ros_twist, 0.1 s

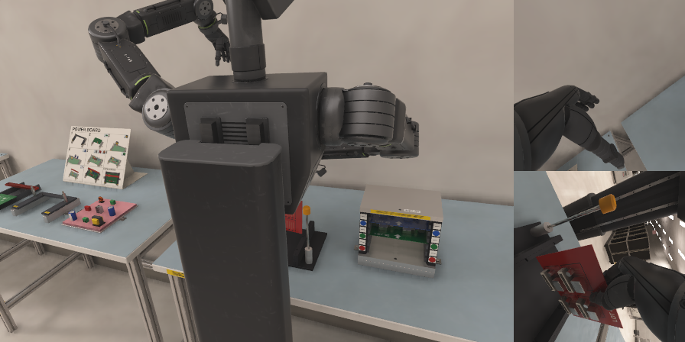R 356 69 1012, 1 50 -87, -100 3 1, 0, tips 13 34 104, 18 45 106, 4 44 105, -11 43 102, -22 42 92. L 544 301 1437, 0 0 -100, -100 0 0, 81, tips 13 10 103, 18 -89 104, 3 -89 105, -11 -90 102, -24 -88 86. Base. Camera -557 -259 1559, 84 36 -40, 36 -93 -9

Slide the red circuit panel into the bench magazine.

right_twist: {linear: {x: 0.000, y: 0.000, z: 0.000}, angular: {x: 0.00, y: 0.00, z: 0.00}}
right_gripper: {position: 0.000}
right_thumb: {thumb_x: 0.000, thumb_y: 0.000, thumb_z: 0.000}
right_index: {index_x: 0.000, index_y: 0.000, index_z: 0.000}
right_middle: {middle_x: 0.000, middle_y: 0.000, middle_z: 0.000}
right_ring: {ring_x: 0.000, ring_y: 0.000, ring_z: 0.000}
right_little: {little_x: 0.000, little_y: 0.000, little_z: 0.000}
left_twist: {linear: {x: 0.000, y: 0.000, z: 0.000}, angular: {x: 0.00, y: 0.00, z: 0.00}}
left_gripper: {position: 0.081}
left_thumb: {thumb_x: 0.000, thumb_y: 0.000, thumb_z: 0.000}
left_index: {index_x: 0.000, index_y: 0.000, index_z: 0.000}
left_middle: {middle_x: 0.000, middle_y: 0.000, middle_z: 0.000}
left_ring: {ring_x: 0.000, ring_y: 0.000, ring_z: 0.000}
left_little: {little_x: 0.000, little_y: 0.000, little_z: 0.000}
cmd_vel: {linear: {x: 0.000, y: 0.000}, angular: {z: 0.00}}
